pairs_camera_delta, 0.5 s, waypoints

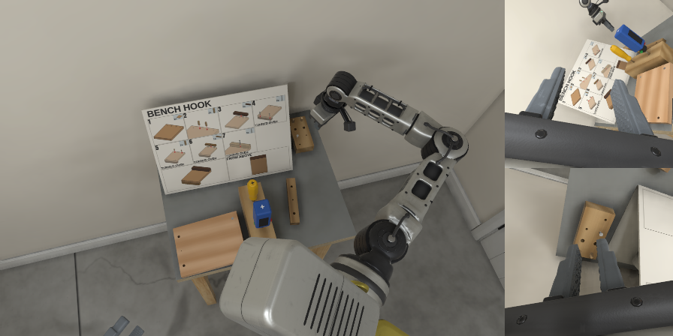R 205 -135 1266, -10 34 93, -74 61 -30, 19. L -253 332 875, 58 -73 36, 28 60 75, 52. Base. Camera 1253, 0 -44 -90

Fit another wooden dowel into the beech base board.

R: position x=-30 y=-44 z=+121 rotation rx=+2.1 ry=-1.9 rz=+0.3 | L: position x=+0 y=+0 z=+0 | base forward=+0 left=+0 turn_left=+0.0
